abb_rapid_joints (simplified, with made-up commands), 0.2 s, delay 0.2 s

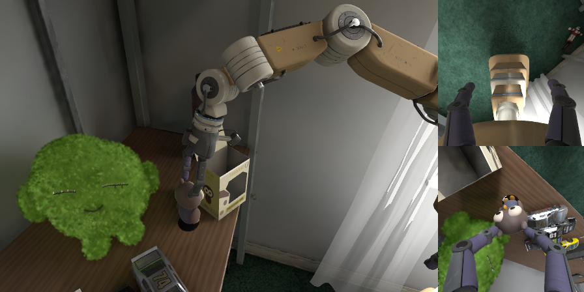R joints -54 146 29 58 -49 36 39, 561 -485 947, 30 -1 -95, 14 99 3, 44, tips 0 -30 146, 0 30 146. L joints 124 -15 -89 90 -82 31 -73, 282 -32 976, 0 0 -100, 0 -100 0, 126, tips 0 75 146, 0 -74 147. Torso joints 425. Camera 729 -17 1394, -38 -73 -57, -89 45 2
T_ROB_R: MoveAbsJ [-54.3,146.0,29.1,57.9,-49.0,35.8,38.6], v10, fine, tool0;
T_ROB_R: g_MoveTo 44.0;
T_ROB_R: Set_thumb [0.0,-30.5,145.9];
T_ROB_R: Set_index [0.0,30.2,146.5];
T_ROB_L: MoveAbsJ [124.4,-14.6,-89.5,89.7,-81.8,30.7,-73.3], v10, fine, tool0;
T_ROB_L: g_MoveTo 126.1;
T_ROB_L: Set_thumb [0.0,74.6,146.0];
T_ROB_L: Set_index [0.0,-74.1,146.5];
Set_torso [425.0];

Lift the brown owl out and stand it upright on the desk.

T_ROB_R: MoveAbsJ [-60.0,145.2,30.4,57.7,-44.8,32.8,39.8], v150, fine, tool0;
T_ROB_R: g_MoveTo 29.1;
T_ROB_R: Set_thumb [0.0,-11.4,139.9];
T_ROB_R: Set_index [0.0,2.1,137.4];
